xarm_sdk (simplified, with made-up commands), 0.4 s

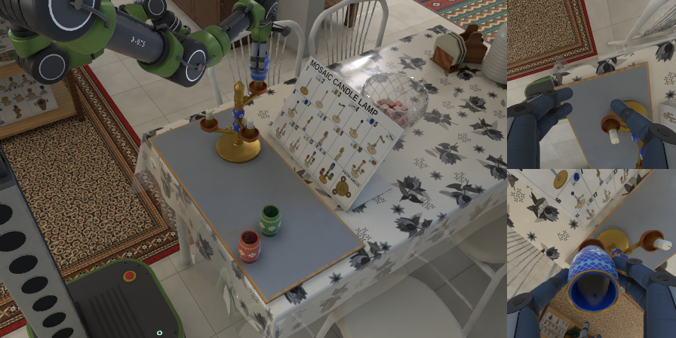R 684 102 1067, -1 0 -100, -65 -76 0, 50, tips 0 -34 145, 12 34 147, -12 33 146. L 505 284 988, 0 0 -100, 93 -36 0, 50, tips 0 34 146, 12 -33 146, -12 -33 147. Base. Camera -29 -922 1892, 40 57 -72, 84 -54 3
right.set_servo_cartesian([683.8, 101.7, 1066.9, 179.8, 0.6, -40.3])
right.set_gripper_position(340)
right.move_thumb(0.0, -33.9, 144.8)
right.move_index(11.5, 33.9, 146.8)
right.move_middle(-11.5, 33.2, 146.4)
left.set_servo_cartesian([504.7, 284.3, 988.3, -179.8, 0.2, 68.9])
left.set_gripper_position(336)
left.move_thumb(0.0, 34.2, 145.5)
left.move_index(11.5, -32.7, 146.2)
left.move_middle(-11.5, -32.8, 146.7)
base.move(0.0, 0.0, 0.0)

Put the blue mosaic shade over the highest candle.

right.set_servo_cartesian([684.7, 101.8, 1033.9, 179.8, 0.5, -40.3])
right.set_gripper_position(239)
right.move_thumb(0.0, -22.5, 142.4)
right.move_index(11.5, 23.5, 145.0)
right.move_middle(-11.5, 23.0, 144.6)
left.set_servo_cartesian([504.8, 284.3, 988.3, -179.7, 0.1, 68.9])
left.set_gripper_position(339)
left.move_thumb(0.0, 34.5, 145.5)
left.move_index(11.5, -32.8, 146.1)
left.move_middle(-11.5, -33.3, 146.2)
